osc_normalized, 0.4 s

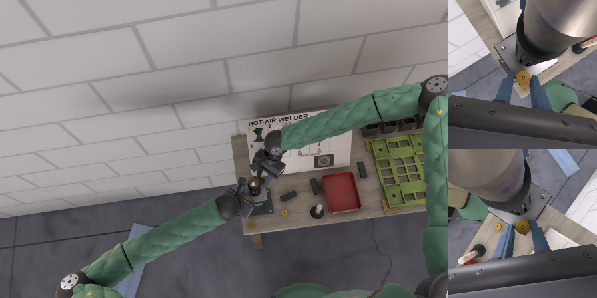R 629 -5 210, -24 36 -90, 84 55 0, 28. L 577 79 210, 24 -36 -90, -84 -54 0, 28. Camera 209 124 1621, 39 -2 -92, -32 -94 -11

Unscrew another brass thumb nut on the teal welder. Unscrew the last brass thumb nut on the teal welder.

[0.023, 0.033, 0.006, 0.000, 0.000, -0.001, 0.49, -0.017, -0.038, 0.004, -0.002, 0.008, -0.002, 0.49]
